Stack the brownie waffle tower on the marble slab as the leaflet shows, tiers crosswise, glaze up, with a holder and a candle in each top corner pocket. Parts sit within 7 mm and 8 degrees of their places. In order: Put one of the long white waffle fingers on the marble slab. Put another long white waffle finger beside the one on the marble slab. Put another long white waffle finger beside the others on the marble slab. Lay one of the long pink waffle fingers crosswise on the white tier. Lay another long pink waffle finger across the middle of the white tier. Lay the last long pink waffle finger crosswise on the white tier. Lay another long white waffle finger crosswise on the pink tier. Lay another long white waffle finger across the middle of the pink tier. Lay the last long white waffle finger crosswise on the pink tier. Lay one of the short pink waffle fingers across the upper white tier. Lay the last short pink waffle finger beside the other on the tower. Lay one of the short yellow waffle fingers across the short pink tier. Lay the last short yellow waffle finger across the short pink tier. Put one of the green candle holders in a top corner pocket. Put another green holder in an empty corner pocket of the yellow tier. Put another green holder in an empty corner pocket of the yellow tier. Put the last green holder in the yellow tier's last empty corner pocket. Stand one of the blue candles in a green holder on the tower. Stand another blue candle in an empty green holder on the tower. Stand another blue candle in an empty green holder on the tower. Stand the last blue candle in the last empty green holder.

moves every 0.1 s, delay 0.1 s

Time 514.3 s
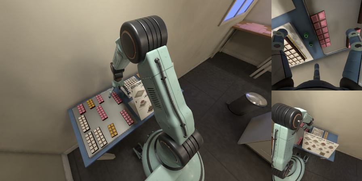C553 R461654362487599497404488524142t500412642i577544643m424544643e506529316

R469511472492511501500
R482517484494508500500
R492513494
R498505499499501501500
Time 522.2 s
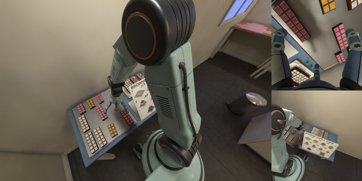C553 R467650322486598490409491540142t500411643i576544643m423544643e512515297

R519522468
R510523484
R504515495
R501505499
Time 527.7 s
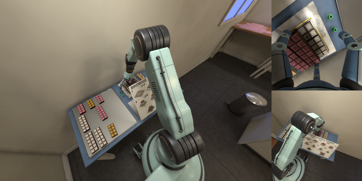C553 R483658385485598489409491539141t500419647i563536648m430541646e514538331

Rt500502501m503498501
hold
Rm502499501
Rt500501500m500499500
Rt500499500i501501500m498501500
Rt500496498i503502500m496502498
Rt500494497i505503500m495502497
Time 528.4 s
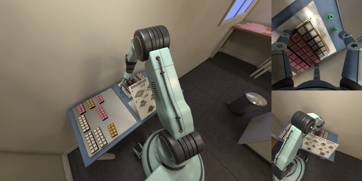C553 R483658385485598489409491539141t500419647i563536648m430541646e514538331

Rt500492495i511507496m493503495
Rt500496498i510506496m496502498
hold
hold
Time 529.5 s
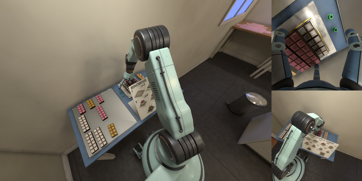C553 R483657385486598489409491540142t500411643i576544644m423544643e514538331

R483479478502513495500
R470488460502520492500
R463494451502523492500
R462498450503524492500
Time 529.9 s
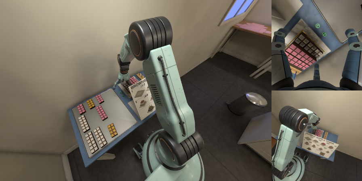C553 R474649373492600494419497559142t500411643i576544644m423544643e511530321

R463500451504524492500
R462500450504524493500
R462500450505525494500
R462501451506525495500
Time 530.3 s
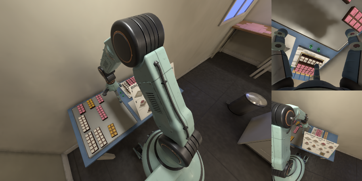C553 R457649351503600502445500584142t500411643i576544644m423544643e502526308

R464508453506524495500
R467515456506524495500
R477522470506520496500
R489525486505514498500
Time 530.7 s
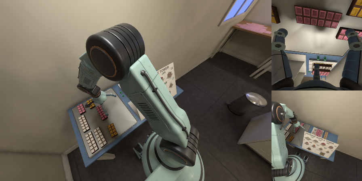C553 R443654332513599509478494597142t500411643i576544644m423544643e491528299

R497517496502507500500
hold
hold
R500500500500500500500
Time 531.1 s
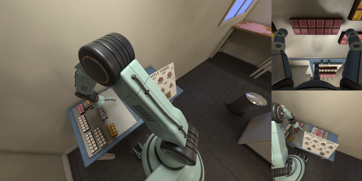C553 R441659330515598511487491599142t500411643i576544644m423544643e485533299

hold
hold
R501506499
R501512499
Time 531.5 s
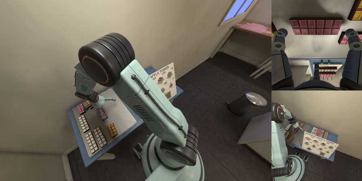C553 R441660330515598511487491599142t500411643i576544644m423544643e485533299

R500513499
R499512500
R500510500
R500506500
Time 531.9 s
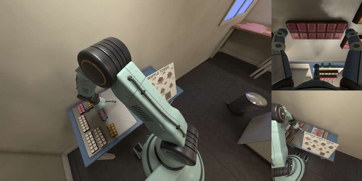C553 R441665329515598511487491599142t500411643i576544644m423544643e482536300

R500503500
hold
hold
Rt500507503i495497503m506497503
hold
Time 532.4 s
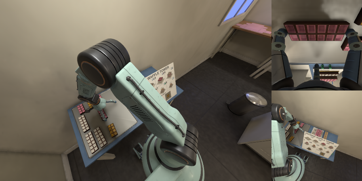C553 R441667329515598511487491599142t500411643i576544644m423544643e481537300

Rt500506503m505497503
Rt500498499i500499500m503498501
Rm504498501
Rt500500499i497498502m503498502
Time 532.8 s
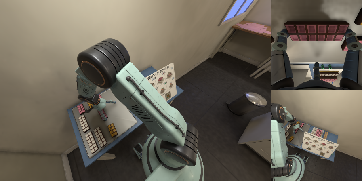C553 R441667329515598511487491599142t500416645i573543645m429541646e482537300

Rm502499501
Rt500503502i495497503m503498501
Rt500504503i495496502m504498500
hold
Ri496497501
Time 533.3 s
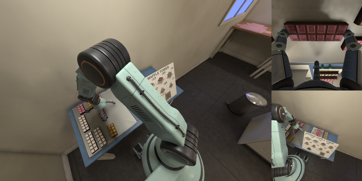C553 R441667329514598511487491599142t500415645i571542647m435538648e482537300

R500498500
R500488500i498497501
R502475502
R509463511
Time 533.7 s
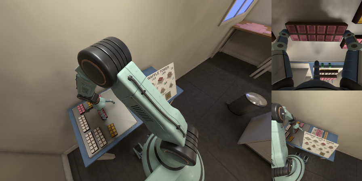C553 R441663329515598511487491599142t500416646i570541646m436537648e483535300

R518460522
R527472534
R533486542
R536495547
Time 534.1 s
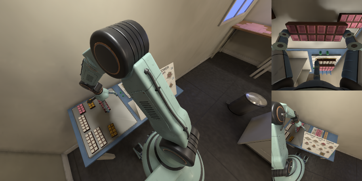C553 R450649341514598511487491599142t500417646i570541646m436537648e493527300

R536499547500499500500
R536500546
R537500546
R536500546
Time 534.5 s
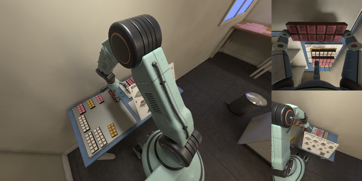C553 R466648362514598511486491599142t500417646i570541647m436537648e501527308

R536500546
R536501546
R534502544
R527507534
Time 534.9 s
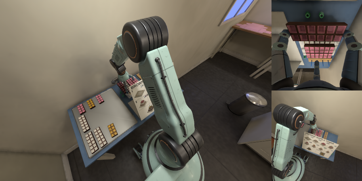C553 R482649382514598511486491599142t500417647i570540647m436537648e507530317

R517510522501499499500
R507508510
hold
R500500500i497497501
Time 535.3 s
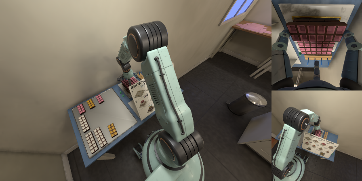C553 R489652390515598511485491598142t500417647i570540647m436537648e509534324

hold
R500501500i498498501
R500505499500501500500t500501500
R500510499
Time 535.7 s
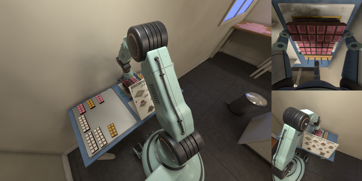C553 R489652390515598511485491598142t500417647i569540647m436537648e509534324

R501512500
R502511501
R502508501
R501505501
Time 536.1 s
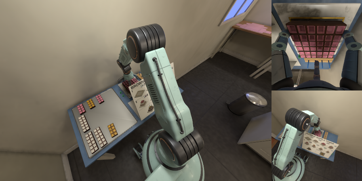C553 R489657390515598511486491599142t500417646i569540647m436537648e509536326

R501502501500500501500
hold
Rt500502501
Rt500503501i499498500m501499500
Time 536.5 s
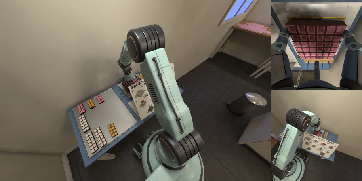C553 R490658391514598511486491599141t500418646i568539647m436537648e509537327

Rt500502501
Rt500501500i500499500m499500500
Rt500498499i501501500m498501500
Rt500496498i503502499m496503500
Rt500494497i504503498m495503499
Rt500494496i507504496m491506496
Rt500497498i505503497m492505496
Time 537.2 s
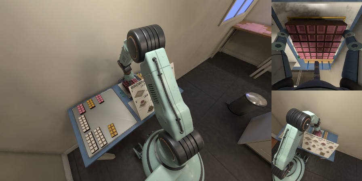C553 R490658391514598511486491599142t500414644i571541646m432539647e509537327

hold
Rm497502498
Rt500501501i501500500m498501499
hold
hold
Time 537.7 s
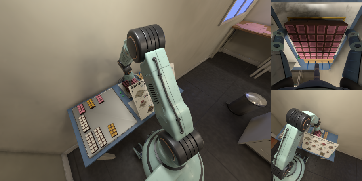C553 R490658391514598511486491599142t500411643i576544643m424544643e509537327

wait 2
R499487499
R497476495499498500500
R489479477497493501500
R480487459496489502500
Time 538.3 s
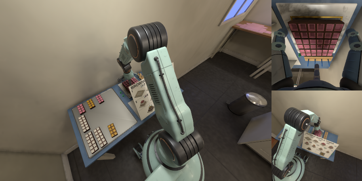C553 R489653390514598511485491598142t500411643i577544643m423545643e510534324

R474493449496488502500
R474498447496487502500
R474500447495487503500
R474500447495488503500
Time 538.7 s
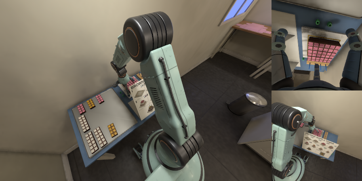C553 R479649369509599508467495594142t500411643i577544643m423545643e508526313

R473500446496487503500
R473500447496487504500
R473500447496487504500
R474501447496487503500
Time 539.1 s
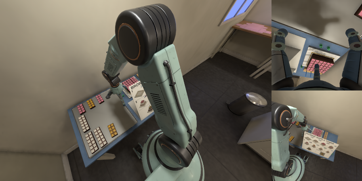C553 R467649346504600504450498587142t500411643i577544643m423545643e506521303

R474501447496487504500
R474500447496487504500
R473500447496487504500
R474501447496488504500
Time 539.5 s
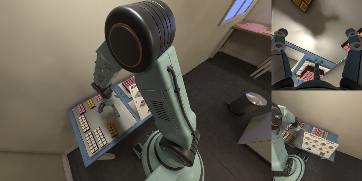C553 R456649322499600500434499575142t500411643i577544643m423545643e503518295

R473500447497487505500
R473500448497487505500
R474500448497487505500
R473502447497487505500
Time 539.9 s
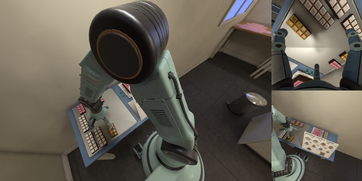C553 R444649299493600495421498561142t500411643i577544643m423545643e500518287

R474508448498487505500
R476515453498488505500
R484522468498490504500
R492525485498493504500
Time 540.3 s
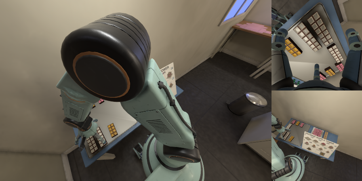C553 R434653277488599491411493545142t500411643i577544643m423545643e492520280

R496516495
R499505499499499501500
hold
hold
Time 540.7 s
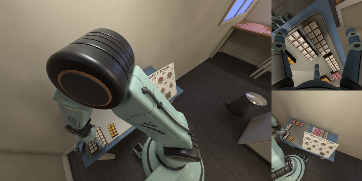C553 R431659273486598489408491539142t500411643i577544643m423545643e487524279

R500506500
R500512500
R500514500
R500513500
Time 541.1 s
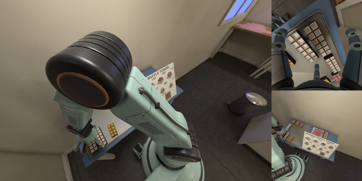C553 R431662273486598488408491539142t500411643i577544643m423545643e485525280

R500509500
R501506500
R500503500
hold
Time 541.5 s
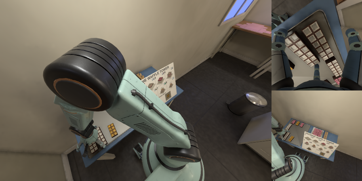C553 R432666273486598488408491539142t500411643i577544643m423545643e482528280

hold
Rt500506503i495497503m505497503
Rm509494504
Rt500505503i495498503m504497503
Rt500498499i496498502m499500500
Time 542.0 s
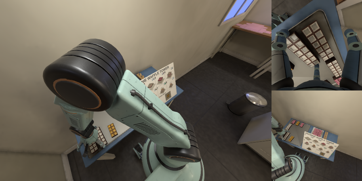C553 R431667273486598488408491539142t500415645i573542645m427543645e482528280

Ri496498501
Rt500501500i499499501m502498501
Rt500504502i498499501m504497502
hold
hold
